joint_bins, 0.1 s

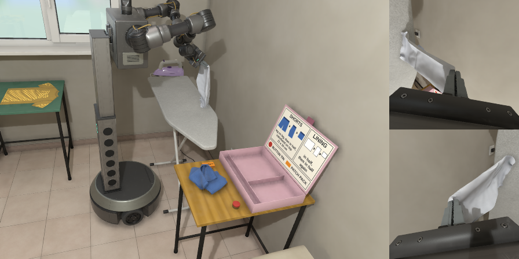R joints 109 3 -124 122 -72 -53 122, 570 -66 403, 81 14 -57, -58 5 -82, 2. L joints 102 13 -115 119 -56 -55 87, 579 36 402, 78 -28 -57, 58 -5 82, 2. Torso joints 945. Base. Camera -282 -1744 1049, 37 76 -53, 92 -38 9

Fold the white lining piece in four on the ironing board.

125 124 125 131 128 128 135 2 125 126 127 131 124 128 136 0 128 128 128 128
